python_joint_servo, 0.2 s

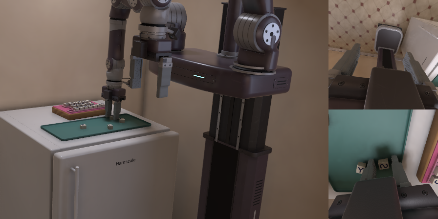R joints 97 71 6 101 -2 1 -107, 16 -544 23, 0 -1 -100, 22 -98 1, 35. L joints -9 13 16 114 0 37 9, 391 134 321, 0 0 -100, 0 -100 0, 94. Torso joints 892. Base. Camera 1075 960 554, -65 -72 -26, -76 65 8
right.servo_j([1.693, 1.245, 0.104, 1.767, -0.040, 0.017, -1.875])
right.gripper.move(0.035)
left.servo_j([-0.159, 0.233, 0.287, 1.981, 0.001, 0.641, 0.158])
left.gripper.move(0.094)
torso.move(0.892)
base.move(0.000, 0.000, 0.000)

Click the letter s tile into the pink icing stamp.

right.servo_j([1.693, 1.246, 0.103, 1.765, -0.040, 0.020, -1.874])
right.gripper.move(0.006)
